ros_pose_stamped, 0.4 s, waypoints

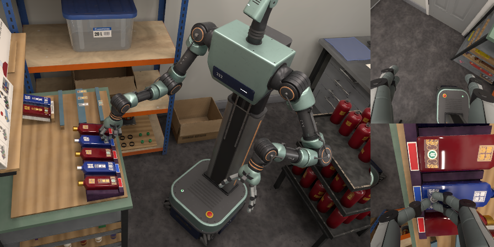R 540 -361 72, 25 -14 -96, 83 -48 29, 2, tips 0 -12 136, 12 8 143, -12 8 142. L 420 312 212, 43 0 -90, 0 -100 0, 126, tips 0 75 145, 12 -74 147, -12 -74 147. Base. Camera 1190 548 1331, -58 -41 -71, -68 73 13
right_pose: {position: {x: 0.5401, y: -0.3610, z: 0.0722}, orientation: {x: 0.857, y: 0.495, z: 0.072, w: 0.126}}
right_gripper: {position: 0.0022}
right_thumb: {thumb_x: 0.0000, thumb_y: -0.0117, thumb_z: 0.1358}
right_index: {index_x: 0.0115, index_y: 0.0077, index_z: 0.1425}
right_middle: {middle_x: -0.0115, middle_y: 0.0075, middle_z: 0.1425}
left_pose: {position: {x: 0.4196, y: 0.3116, z: 0.2123}, orientation: {x: 0.975, y: 0.002, z: 0.223, w: 0.001}}
left_gripper: {position: 0.1261}
left_thumb: {thumb_x: 0.0000, thumb_y: 0.0751, thumb_z: 0.1454}
left_index: {index_x: 0.0115, index_y: -0.0741, index_z: 0.1465}
left_middle: {middle_x: -0.0115, middle_y: -0.0741, middle_z: 0.1465}
base: {forward: 0.0000, left: 0.0000, turn_left: 0.000}

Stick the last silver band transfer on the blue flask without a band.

right_pose: {position: {x: 0.5363, y: -0.3596, z: 0.0651}, orientation: {x: 0.857, y: 0.495, z: 0.069, w: 0.122}}
right_gripper: {position: 0.0135}
right_thumb: {thumb_x: 0.0000, thumb_y: -0.0117, thumb_z: 0.1356}
right_index: {index_x: 0.0115, index_y: 0.0182, index_z: 0.1475}
right_middle: {middle_x: -0.0115, middle_y: 0.0180, middle_z: 0.1474}
left_pose: {position: {x: 0.4213, y: 0.3105, z: 0.2120}, orientation: {x: 0.976, y: 0.001, z: 0.220, w: -0.002}}
base: {forward: 0.0003, left: 0.0008, turn_left: 0.000}
